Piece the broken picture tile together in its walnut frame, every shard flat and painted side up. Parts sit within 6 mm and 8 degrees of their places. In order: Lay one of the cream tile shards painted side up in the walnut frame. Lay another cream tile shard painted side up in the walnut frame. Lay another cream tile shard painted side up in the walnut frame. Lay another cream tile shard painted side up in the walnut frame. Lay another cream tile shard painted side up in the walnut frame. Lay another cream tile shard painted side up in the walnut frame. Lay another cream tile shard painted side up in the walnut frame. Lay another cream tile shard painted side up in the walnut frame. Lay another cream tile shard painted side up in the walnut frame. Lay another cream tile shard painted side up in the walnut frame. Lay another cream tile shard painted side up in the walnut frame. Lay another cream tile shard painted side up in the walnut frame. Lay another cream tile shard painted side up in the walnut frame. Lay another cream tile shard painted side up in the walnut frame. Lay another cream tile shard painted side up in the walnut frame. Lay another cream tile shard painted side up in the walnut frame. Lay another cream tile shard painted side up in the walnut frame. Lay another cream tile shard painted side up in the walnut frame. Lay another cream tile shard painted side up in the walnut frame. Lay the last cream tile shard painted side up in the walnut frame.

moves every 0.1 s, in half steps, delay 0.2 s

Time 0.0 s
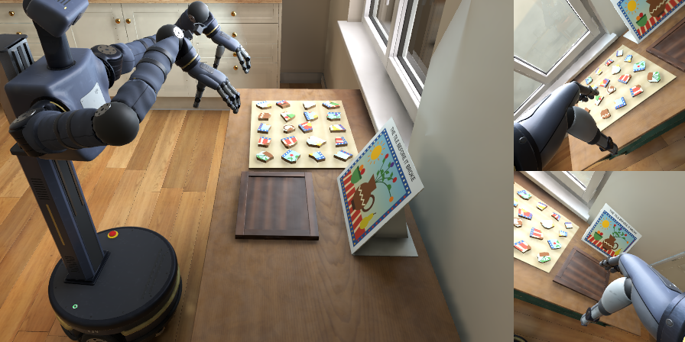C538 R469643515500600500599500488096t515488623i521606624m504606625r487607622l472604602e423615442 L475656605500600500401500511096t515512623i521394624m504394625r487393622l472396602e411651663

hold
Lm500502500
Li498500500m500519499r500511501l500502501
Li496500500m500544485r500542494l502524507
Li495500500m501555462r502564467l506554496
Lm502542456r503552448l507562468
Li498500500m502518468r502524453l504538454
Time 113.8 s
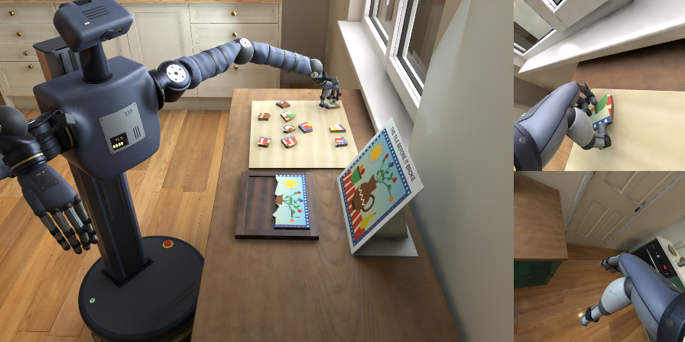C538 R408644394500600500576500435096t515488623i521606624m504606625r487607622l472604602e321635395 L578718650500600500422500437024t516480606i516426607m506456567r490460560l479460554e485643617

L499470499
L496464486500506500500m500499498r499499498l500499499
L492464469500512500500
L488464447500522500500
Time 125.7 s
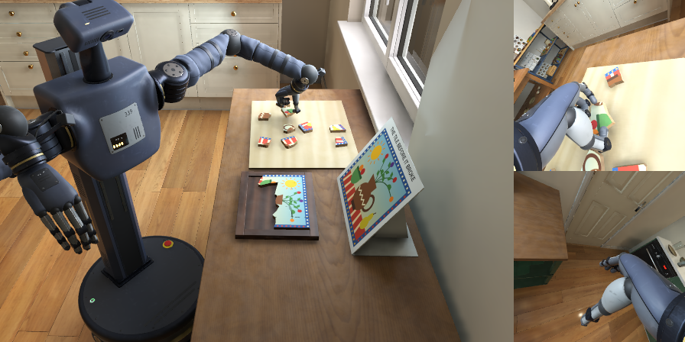C538 R408644394500600500576500435096t515488623i521606624m504606625r487607622l472604602e321635395 L531709625500600500565500424032t516485609i516421609m507456563r490459557l479460552e474638624

L503484412500574500500
L501490402500582500500
L499496398500584500500
L497500398500586500500
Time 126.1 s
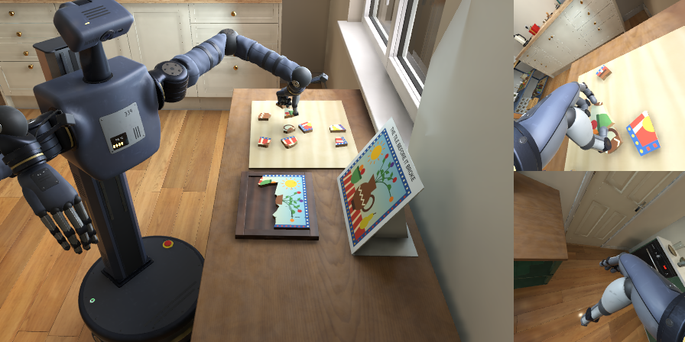C538 R408644394500600500576500435096t515488623i521606624m504606625r487607622l472604602e321635395 L532704610500600500526500404032t516485609i516421609m507455562r490458556l478459551e473638625

L494502398499588501500
L491500399499586501500
L488498399497586500500
L485500399497586500500
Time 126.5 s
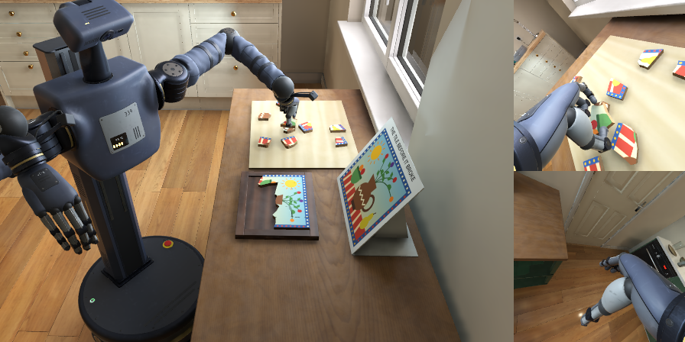C538 R408644394500600500576500435096t515488623i521606624m504606625r487607622l472604602e321635395 L532704588500600501463501407032t516485609i516421609m507455562r490458556l478459551e473637625

L483500402499588499500
L480500402500588500500e500506500
L477500402499586501500
L476500401497586500500
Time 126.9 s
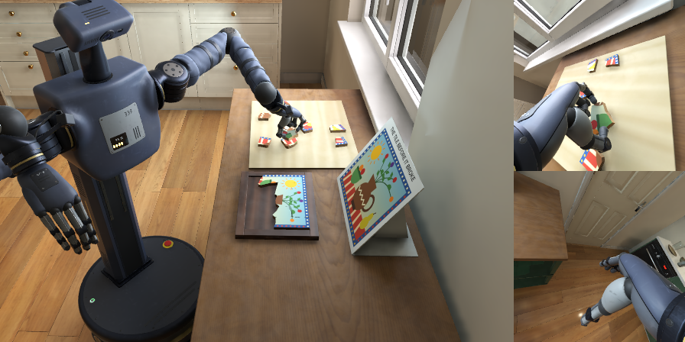C538 R408644394500600500576500435096t515488623i521606624m504606625r487607622l472604602e321635395 L529704566500600501414501449032t516485609i516421609m507455562r490458556l478459551e474636624

L474500402497588500500
L470500404499588501500
L467500404499586501500
L464504404499586501500
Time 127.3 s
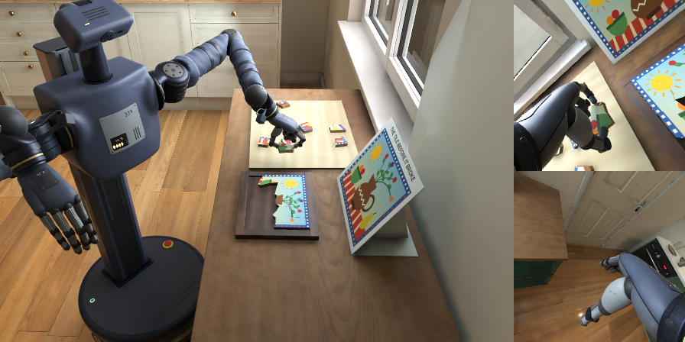C538 R408644394500600500576500435096t515488623i521606624m504606625r487607622l472604602e321635395 L523704544500600501401500513032t516485609i516421609m507455562r490458556l478459551e475638623

L463508406499586501500
L463512412497582503500
L465516419496574502500
L469520432497562500500
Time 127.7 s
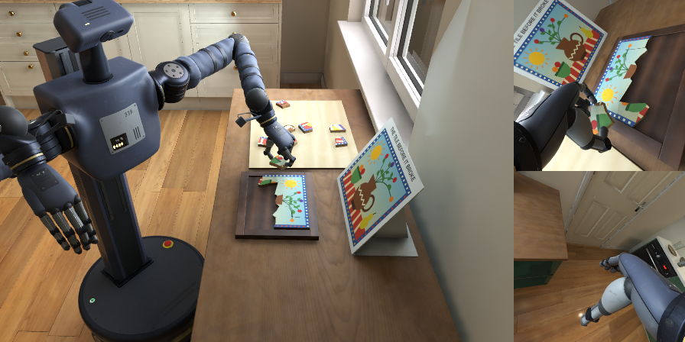C538 R408644394500600500576500435096t515488623i521606624m504606625r487607622l472604602e321635395 L515704524500600501429499570032t516485609i516421609m507455562r490458556l478459551e482641619

L474522445499550501500
L481522462499536501500e528516469
L487520475500524500500
L494512489500512500500
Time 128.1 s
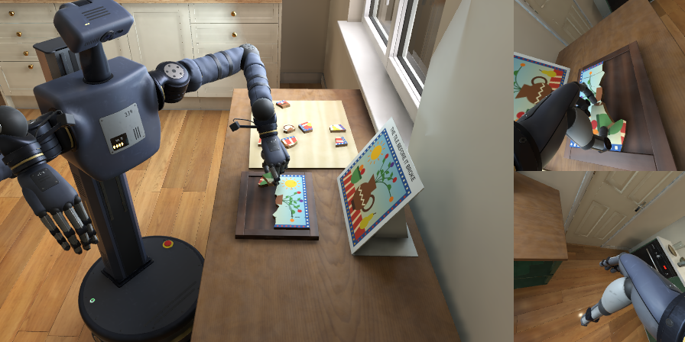C538 R408644394500600500576500435096t515488623i521606624m504606625r487607622l472604602e321635395 L509709509500600500469500595032t516485609i516421609m507455562r490458556l478459551e491648610

L497504497
hold
hold
L500500500
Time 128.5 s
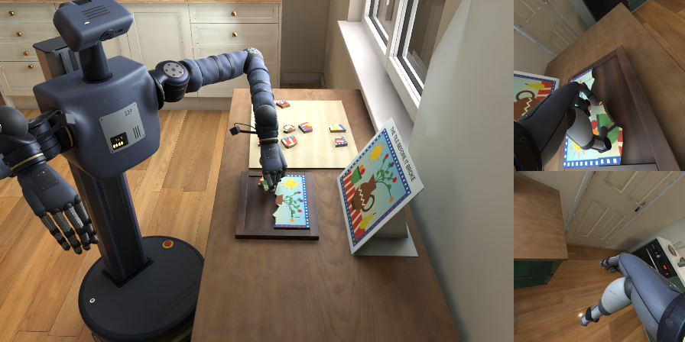C538 R408644394500600500576500435096t515488623i521606624m504606625r487607622l472604602e321635395 L507711505500600500480500598032t516485609i516421609m507455562r490458556l478459551e494649607

L500504500500500497500
L499508501500500494500
L497510500
L500510500
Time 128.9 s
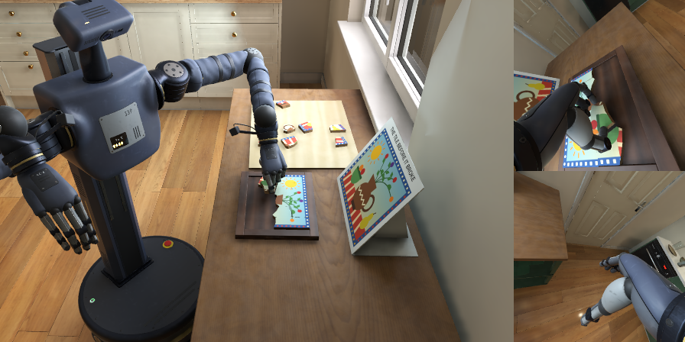C538 R408644394500600500576500435096t515488623i521606624m504606625r487607622l472604602e321635395 L507712505501600500480500598032t516485609i516421609m507455562r490458556l478459551e494649607

L501510501
L503508503
L502508504
L500508503
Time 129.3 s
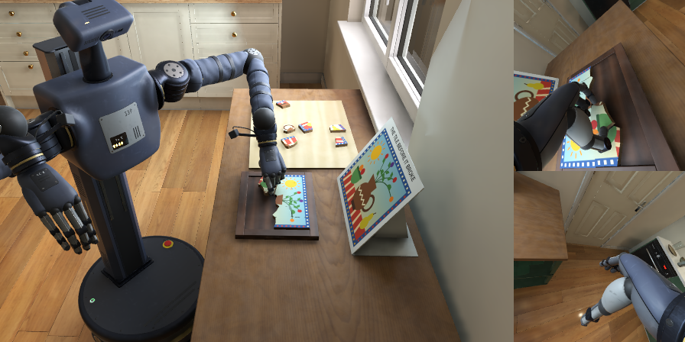C538 R408644394500600500576500435096t515488623i521606624m504606625r487607622l472604602e321635395 L507714506502600500480500598032t516485609i516421609m507455562r490458556l478459551e494650607

L501506501
L503504503
L503504503
hold
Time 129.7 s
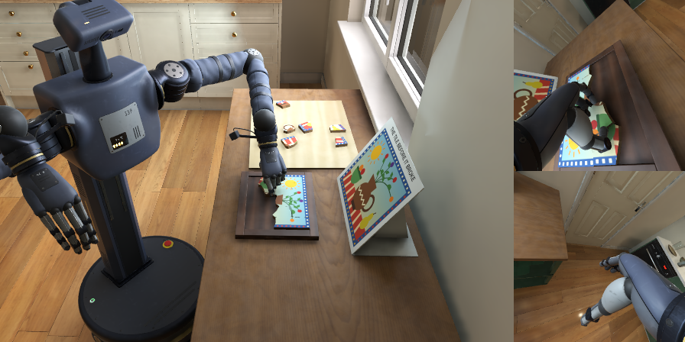C538 R408644394500600500576500435096t515488623i521606624m504606625r487607622l472604602e321635395 L507716506503600500480500598032t516485609i516421609m507455562r490458556l478459551e493650607

hold
L500500500
Lt499494499i501506499r500499500l500499500
Lt500497500i501503500
L500498500t500501501i500500501r500501500l500501500
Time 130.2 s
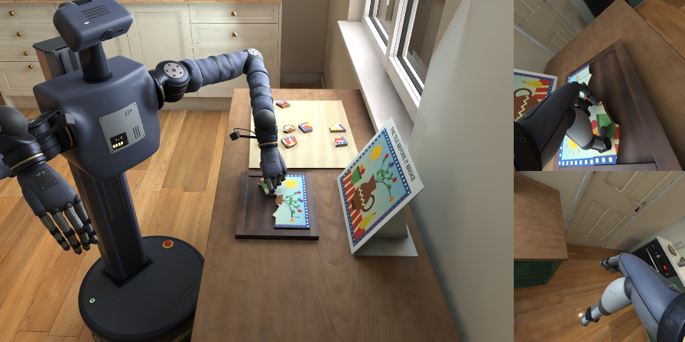C538 R408644394500600500576500435096t515488623i521606624m504606625r487607622l472604602e321635395 L508716506502600500480500598032t516485608i516421609m507455562r490458556l478459551e493650607

Lt500501502i500499502r500501500l500501500
L500498500i499499501
hold
Lt500501500
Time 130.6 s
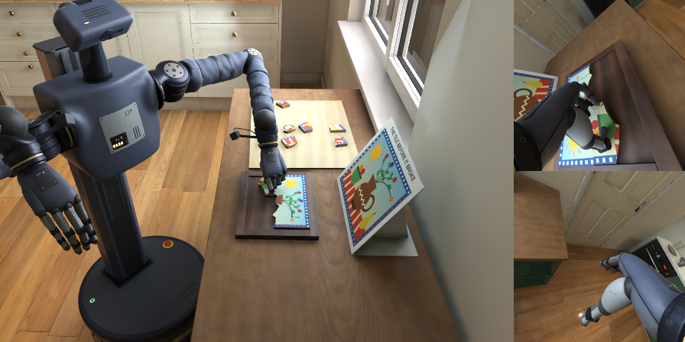C538 R408644394500600500576500435096t515488623i521606624m504606625r487607622l472604602e321635395 L508716506502600500480500598033t516486610i516420611m507455562r490459556l478459551e493650607

hold
L500486500t500502500
L499468501
L499460513m500501504r500500503l501501502
L500462527500502500500t500498498i501502497m500501512r500501510l501502508
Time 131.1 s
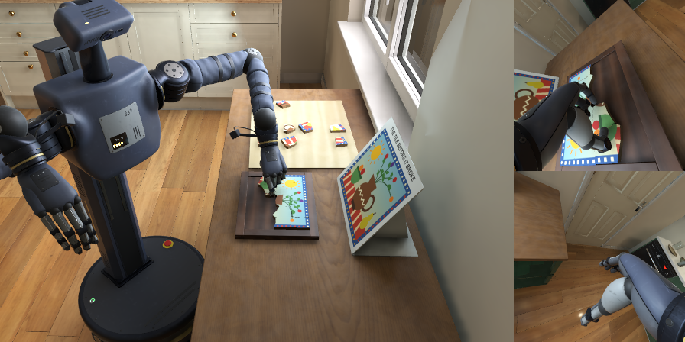C538 R408644394500600500576500435096t515488623i521606624m504606625r487607622l472604602e321635395 L508714506503600500480500598034t516487610i515420611m507455562r490459556l478459551e493650607

L500464548500504500500t499498500i500501500
L501468568501506501500t499495500i500504500m500500505r500500505l501500504
L501474592500508503500t500500499i500500499m500500502r500500502l501500502
L501480610499510501500t500498498i500502498m499500500r500500501l501500500e408454568
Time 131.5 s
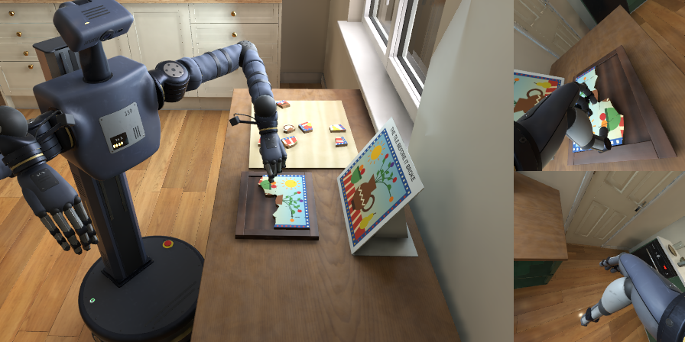C538 R408644394500600500576500435096t515488623i521606624m504606625r487607622l472604602e321635395 L507706514503600500482500598032t515485609i515421610m507456573r490460565l478461558e488645613

L500488623500510500500t501496498i501504498m500500498r500500498l500500498
L501496629501510501500t501494499i501506499m500500497r500500497l501500497
L501500632500512503500t500502500i500500499m500500501r500500501l500500501
L501500632500512503500t500502499r500500502l500500502
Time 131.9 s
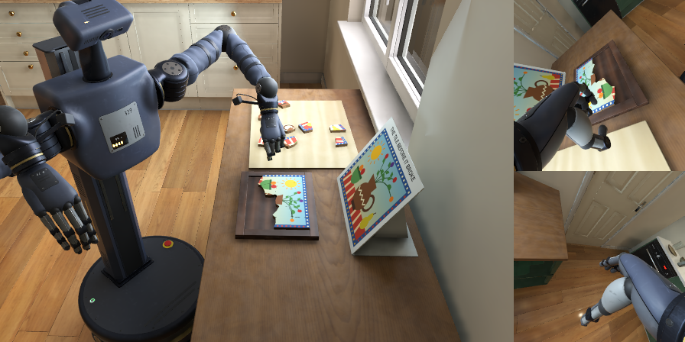C538 R408643394500600500576500435096t515488623i521606624m504606625r487607622l472604602e321634395 L508702538503600500489500599026t516482608i516425608m506456572r490460564l479461558e470635627

L502502633501512501500m500500503l500500502e419504525
L502502633501512501500r500500501l500500501
L502502633500512503500
L501502635503512503500
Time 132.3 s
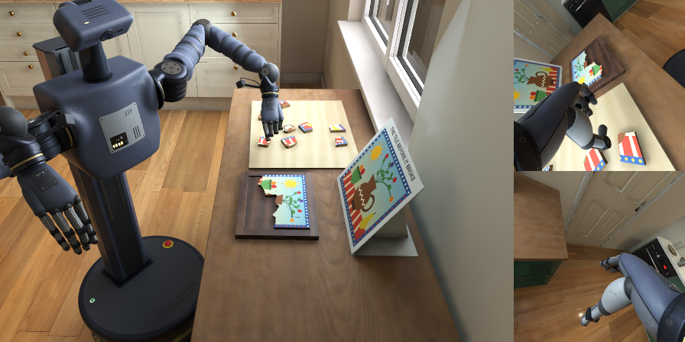C538 R408644394500600500576500435096t515488623i521606624m504606625r487607622l472604602e321635395 L508702567502600499497501600027t516483607i516424607m506456574r490460566l479461559e450632634

L501506635503512503500
L501510632501512501500
L502518627501512501500
L502524619503512503500
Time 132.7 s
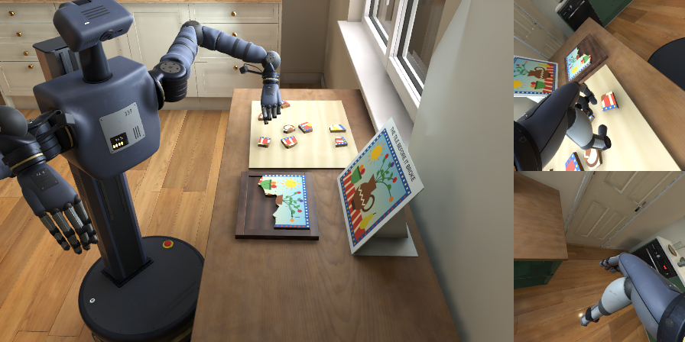C538 R408644394500600500576500435096t515488623i521606624m504606625r487607622l472604602e321635395 L508702595501600499505501600028t516483607i516424607m506456574r490460566l479461559e439634636

L502530600503510503500
L502532582503508503500
L502532561503506503500
L501532541
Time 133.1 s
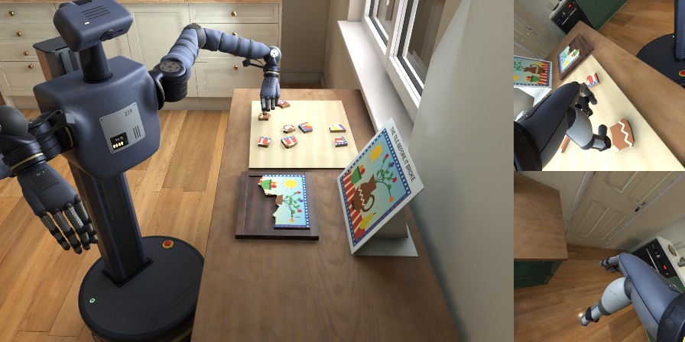C538 R408643394500600500576500435096t515488623i521606624m504606625r487607622l472604602e321635395 L508708619501600498513501599028t516483607i516424607m506456574r490460566l479461559e440637636

L500522521503502500500
hold
hold
hold
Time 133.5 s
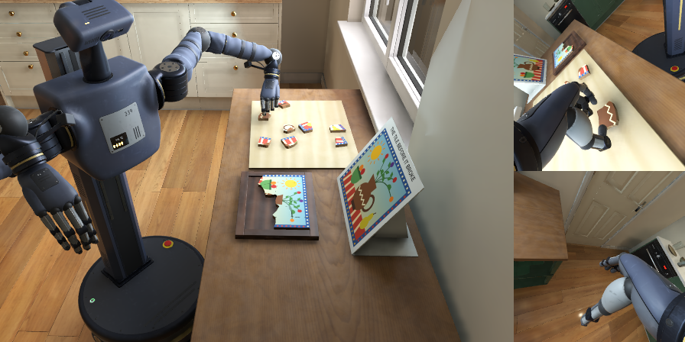C538 R408643394500600500576500435096t515488623i521606624m504606625r487607622l472604602e321635395 L508713627500600499515501599028t516483607i516424607m506456574r490460566l479461559e444640636

L497510500501496501500i500499500
L495520503500494500500
L496522502500496500500
L497518500
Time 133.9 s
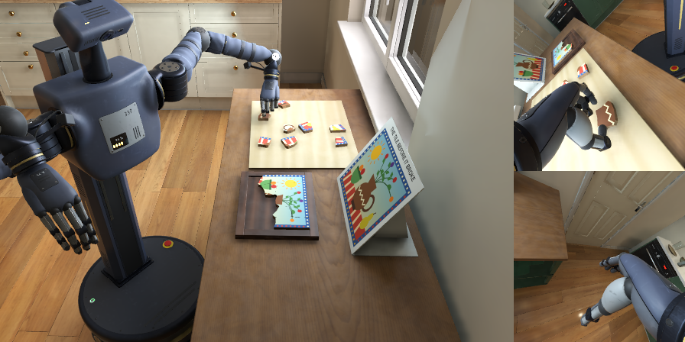C538 R408644394500600500576500435096t515488623i521606624m504606625r487607622l472604602e321635395 L508714627500600500513500599028t516483607i516423607m506456574r490460566l479461559e444640636

L500512500
L500506500
L500502500
hold
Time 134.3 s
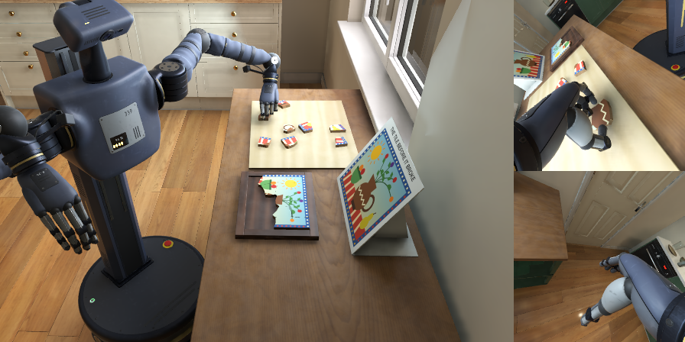C538 R408644394500600500576500435096t515488623i521606624m504606625r487607622l472604602e321635395 L507718627500600500512500599028t516483607i516423607m506456574r490460566l479461559e444641636

L500500500t501495500i501505500
hold
hold
Lt500501500i500501500
Lt500498499i500503499m500500499r500500499l500500499
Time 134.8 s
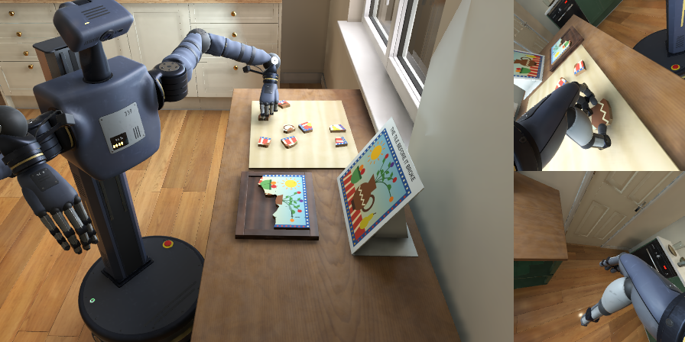C538 R408644394500600500576500435096t515488623i521606624m504606625r487607622l472604602e321635395 L507718627500600500512500599024t516480607i517426607m506456574r490460566l479461559e444641636

Lt500495498i501505498m500500497r500500497l501500497
Lt500496499i500505499
Lt500495499i501506499m500500497r500500497
Lt500494499m500500497r500500497l501500497
Li501507498m500500497
Lm500500497r500500497
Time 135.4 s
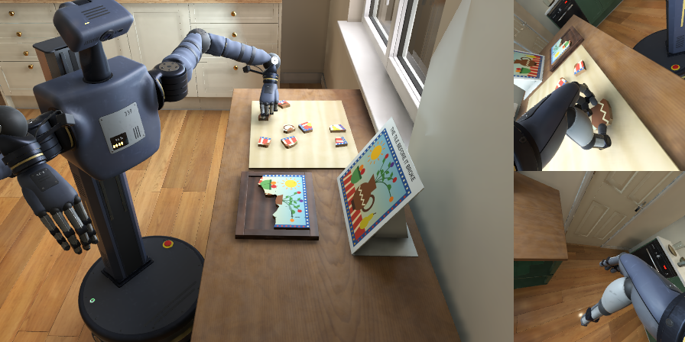C538 R408644394500600500576500435096t515488623i521606624m504606625r487607622l472604602e321635395 L507718627500600500512500599024t516481607i516426608m506456571r490460563l479461557e444641636

L500498500m500500497r500500497l500499498
L500494500
L500486500m500500497r500499497l500499498
L500476500
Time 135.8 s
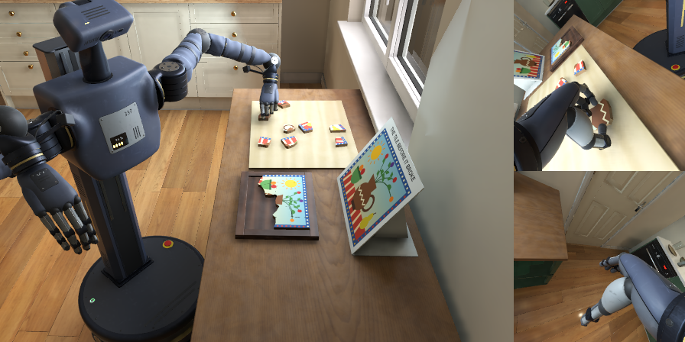C538 R408644394500600500576500435096t515488623i521606624m504606625r487607622l472604602e321635395 L507718627500600500512500599024t516481607i516426608m506456567r490460560l479461554e444641636

L499468492
L500464479t500493498m500499498r499499499l500499499
L499464459500498500500
L499466438
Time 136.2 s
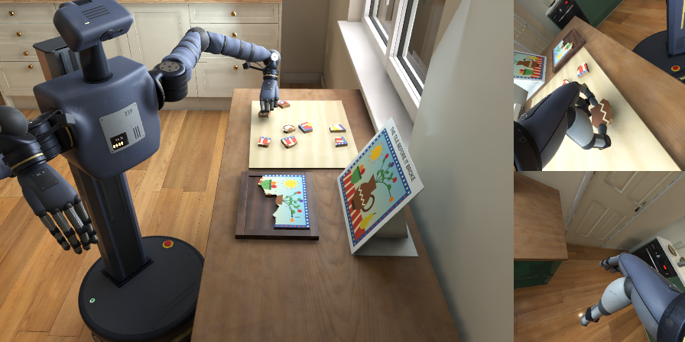C538 R408644394500600500576500435096t515488623i521606624m504606625r487607622l472604602e321635395 L507713626500600500512500599024t516481607i516426608m506456565r490459557l479460552e443639636

L499472416500496500500r500499499l500499500
L501478397500496500500
L501486381500496500500
L501494372499494501500
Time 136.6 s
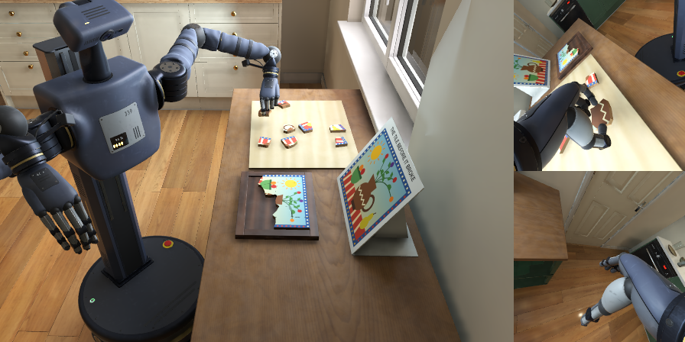C538 R408643394500600500576500435096t515488623i521606624m504606625r487607622l472604602e321635395 L507706614500600501511499599025t516481607i516426608m506455563r490458557l478459551e439636636

L499498368497494500500
L499500368499496499500
L499500368499496499500
L499500368499494499500
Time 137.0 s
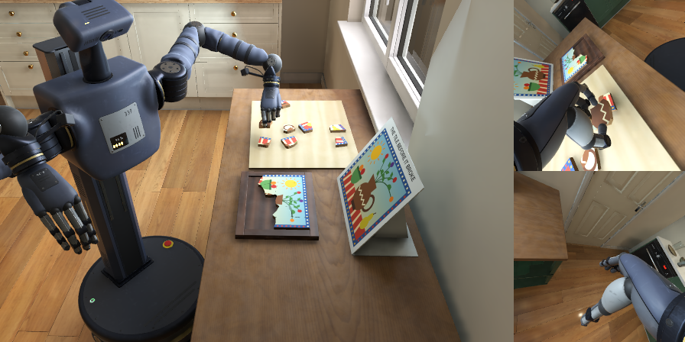C538 R408644394500600500576500435096t515488623i521606624m504606625r487607622l472604602e321635395 L507704587499600501507499600025t516481607i516426608m506455563r490458556l478458551e442634636

L502500368500494500500
L500500367500494500500
L500500367
L500500367499496499500
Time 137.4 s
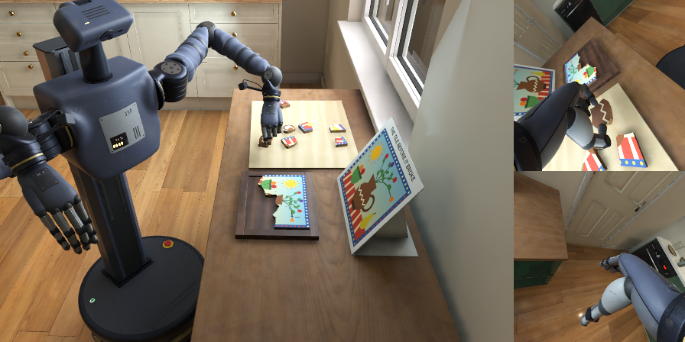C538 R408643394500600500576500435096t515488623i521606624m504606625r487607622l472604602e321635395 L507704558499600501503499600025t516481607i516426608m506455563r490458556l478458551e456634632

L502502368499494499500
L499504368499494499500
L501508372499494499500
L501514381
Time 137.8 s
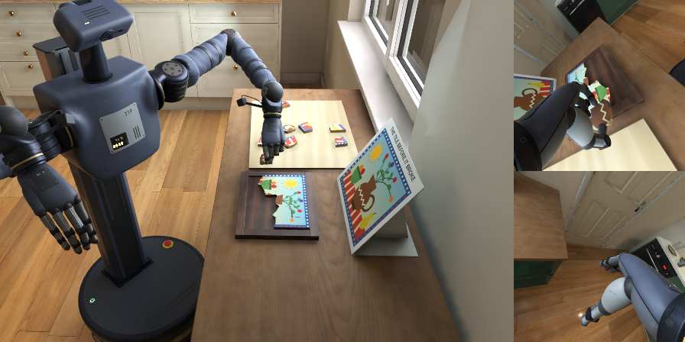C538 R408644394500600500576500435096t515488623i521606624m504606625r487607622l472604602e321635395 L507705530499600501500499600025t516481607i516426608m506455563r490458556l478458551e477639623

L502520395499496499500
L500522412499496499500
L502522435
L500522457501498499500
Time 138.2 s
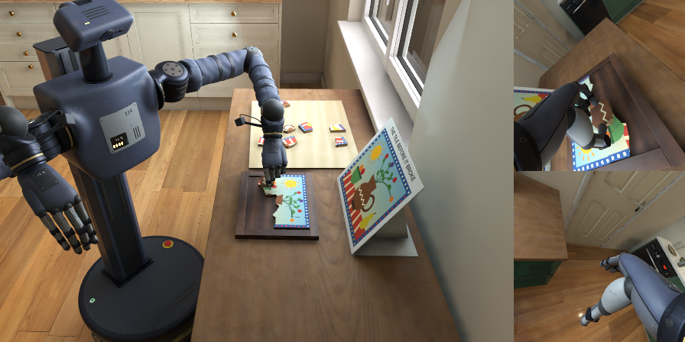C538 R408644394500600500576500435096t515488623i521606624m504606625r487607622l472604602e321635395 L507707504499600501497499600025t516481607i516426608m506455563r490458556l478458551e495649605

L500518476
hold
hold
hold
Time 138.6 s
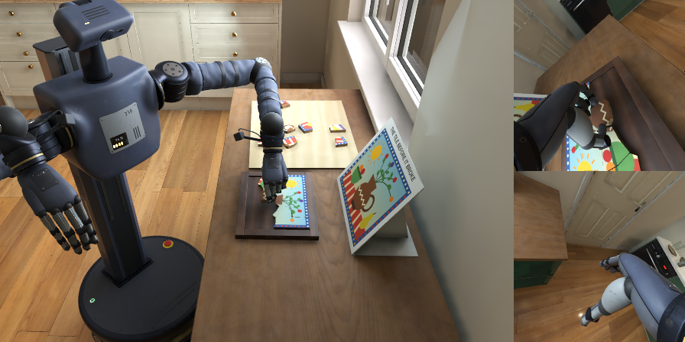C538 R408644394500600500576500435096t515488623i521606624m504606625r487607622l472604602e321635395 L507712493499600501496499600025t516481607i516426608m506455563r490458556l478458551e501654596

hold
L500502500
L500506500500500497500
L500510500
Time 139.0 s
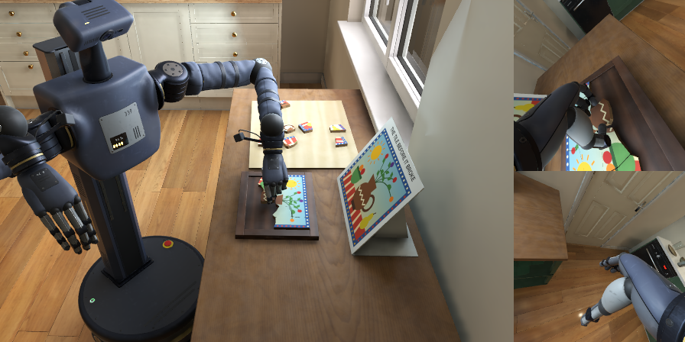C538 R408644394500600500576500435096t515488623i521606624m504606625r487607622l472604602e321635395 L507712493500600501495499600025t516481607i516426608m506455563r490458556l478458551e501654596

L500510500501500499500
L501508501
L501508501
L503508503
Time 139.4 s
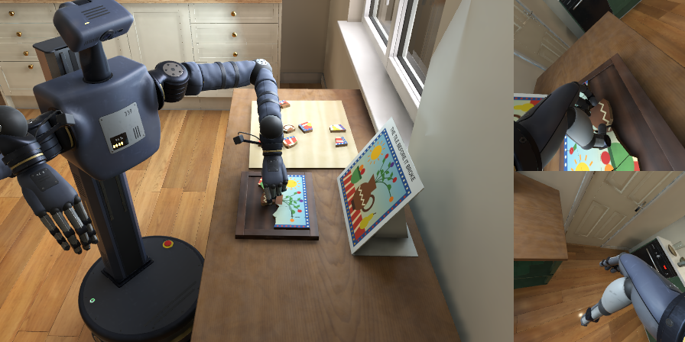C538 R408644394500600500576500435096t515488623i521606624m504606625r487607622l472604602e321635395 L507714493501600501495499600025t516481607i516426608m506455563r490458556l478458551e501655595

L501506501e501494499
L501506501
L502506504
L503504505
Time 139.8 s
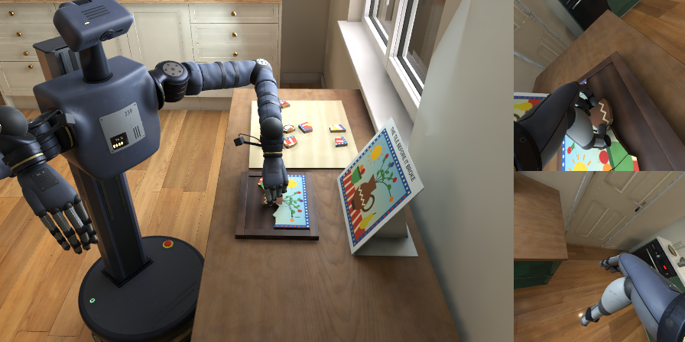C538 R408643394500600500576500435096t515488623i521606624m504606625r487607622l472604602e321635395 L508716494501600501496499600025t516481607i516426608m506455563r490458556l478458551e501655595

hold
hold
L500500500
hold
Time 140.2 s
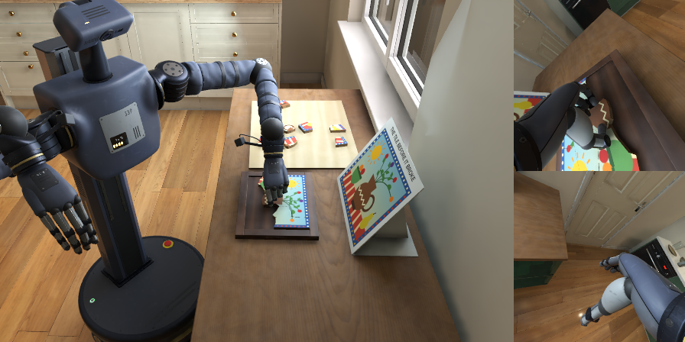C538 R408644394500600500576500435096t515488623i521606624m504606625r487607622l472604602e321635395 L508717494501600501495499600025t516480607i516426608m506455563r490458556l478458551e501654596

Lt500497499i500503499
Lt499500500i500501500
Lt499501500i500499500
hold
Lt501501500i500498500m500500502r500501501l500501501
Lm500501505r500503503l500500503
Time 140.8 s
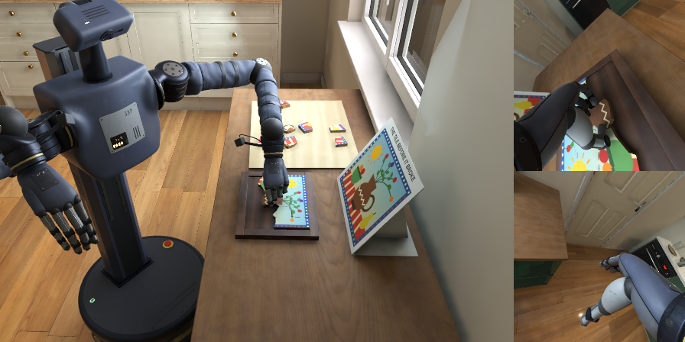C538 R408644394500600500576500435096t515488623i521606624m504606625r487607622l472604602e321635395 L508717494501600501495499600025t515481607i516426608m506455563r490458556l478458551e501654596

Lm500500506r500501506l500501504
L500492500m500500506r500501505
L500474500m500500506l501502505
L503462505500494500500m500501505r500500502l501502503
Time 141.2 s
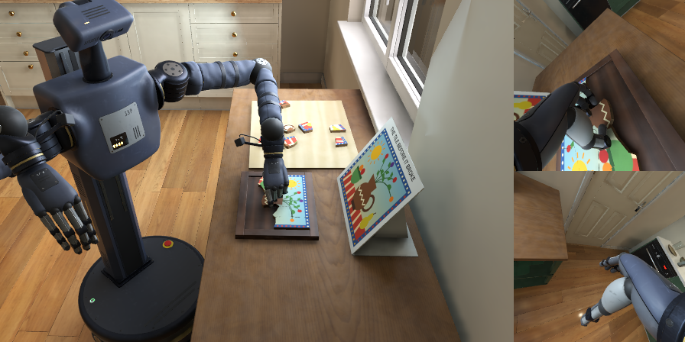C538 R408644394500600500576500435096t515488623i521606624m504606625r487607622l472604602e321635395 L508716494501600501495499600026t516482607i516425608m506456568r490460561l478459554e501654596

L508460515500486500500r500500502l501501503
L515464529500474500500t499503500i499497500r500500502l500500502
L521466543500460500500r500500502
L529470558500444500500r500500502
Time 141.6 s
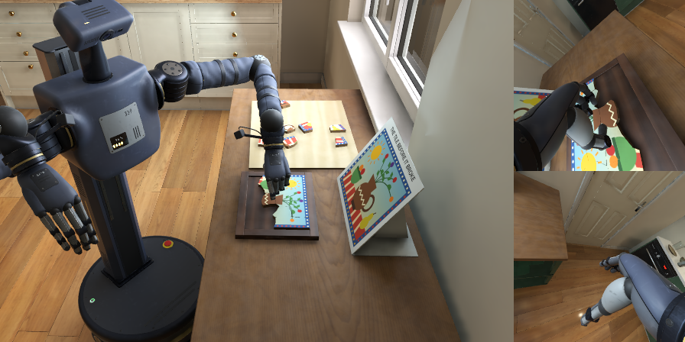C538 R408644394500600500576500435096t515488623i521606624m504606625r487607622l472604602e321635395 L510709496501600501488499599026t516482607i516425608m506457574r490460564l479461558e500652598

L534478573500432500500
L538488584500422500500
L538494590500416500500
L537498591500414500500
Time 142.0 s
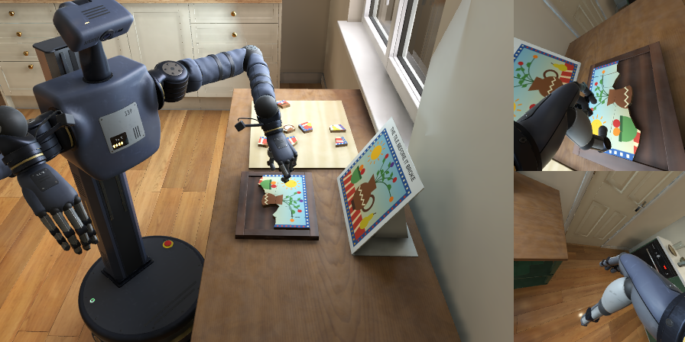C538 R408644394500600500576500435096t515488623i521606624m504606625r487607622l472604602e321635395 L516703510500600501447499585030t516484607i516422608m506457574r490460566l478461560e493647608

L533500593500414500500
L531502594500414500500
L528502595500412500500
L524502596501412501500
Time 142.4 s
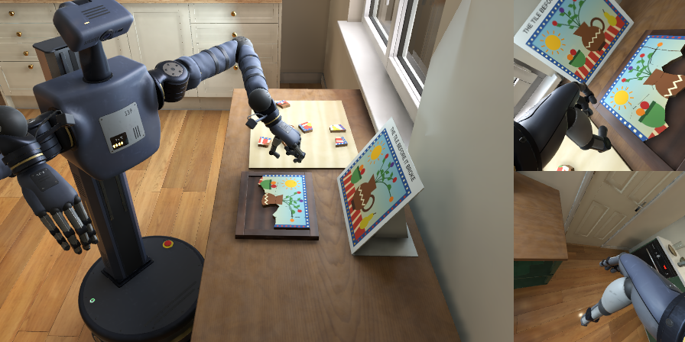C538 R408644394500600500576500435096t515488623i521606624m504606625r487607622l472604602e321635395 L524703530499600500407499536030t516484607i516422608m506457574r490460566l478461560e484642617

L521500596503412500500e492500509
L519502597503412500500e495504506
L514502598501412501500e495502503
L512502598501412501500e493498507
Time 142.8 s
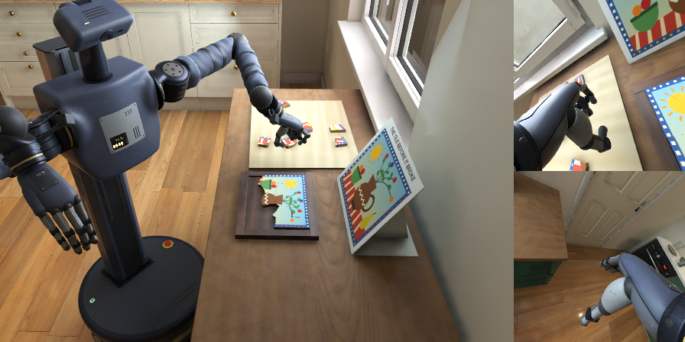C538 R408644394500600500576500435096t515488623i521606624m504606625r487607622l472604602e321635395 L529703551500600500404500472030t516484607i516422608m506457574r490460566l478461560e480640620

L510500600501412501500
L508504600501414501500
L502508600501414501500
L499514598501416501500
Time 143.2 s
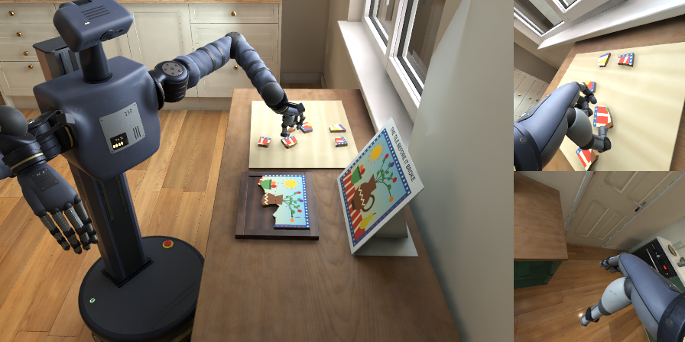C538 R408643394500600500576500435096t515488623i521606624m504606625r487607622l472604602e321635395 L531703572500600499441499419030t516484607i516422608m506457574r490460566l478461560e478640621

L499520592501420501500
L496526580501430501500
L495528565501444501500
L496528550501458501500
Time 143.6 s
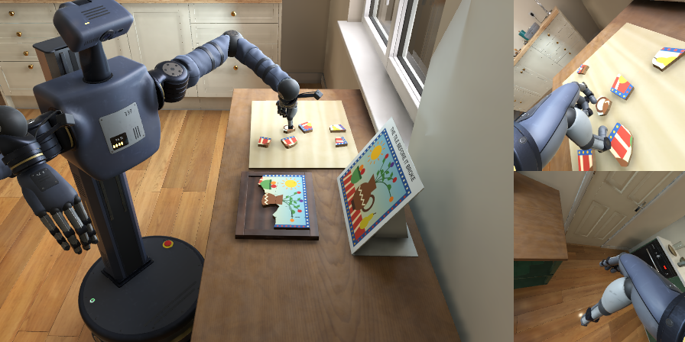C538 R408644394500600500576500435096t515488623i521606624m504606625r487607622l472604602e321635395 L531706593500600499498499400030t516484607i516422608m506457574r490460566l478461560e476639623

L496526534501470501500
L498520520501482499500
L499510507
L499502501500500500500
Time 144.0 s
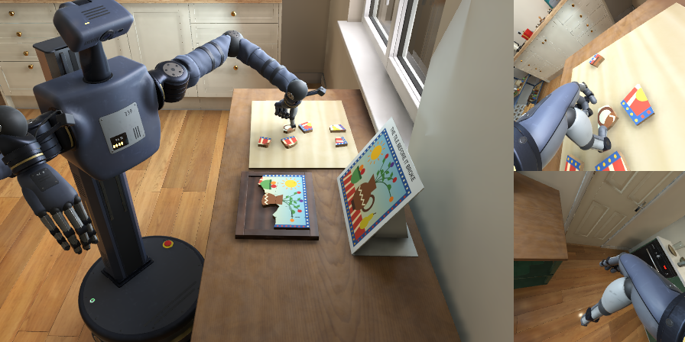C538 R408644394500600500576500435096t515488623i521606624m504606625r487607622l472604602e321635395 L530712603500600500527500404030t516484607i516422608m506457574r490460566l478461560e477639623

hold
hold
L501510499500504500500
L503518497500508500500
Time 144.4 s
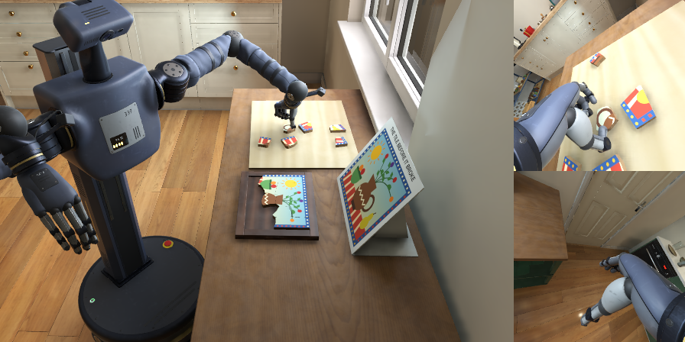C538 R408644394500600500576500435096t515488623i521606624m504606625r487607622l472604602e321635395 L530713603500600500528500404030t516484607i516422608m506457574r490460566l478461560e477639623

L503520497
L500518500
L500514500
L499508499
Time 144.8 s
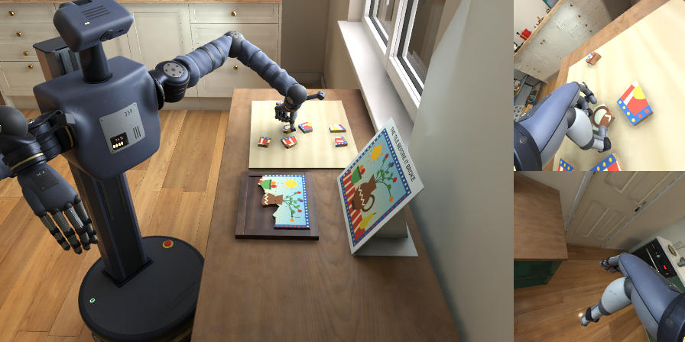C538 R408644394500600500576500435096t515488623i521606624m504606625r487607622l472604602e321635395 L531716603500600500525500403030t516484607i516422608m506457574r490460566l478461560e477639622

hold
L500500500
Lt501497500i501504500
Lt501495500i501505500
Li501505500
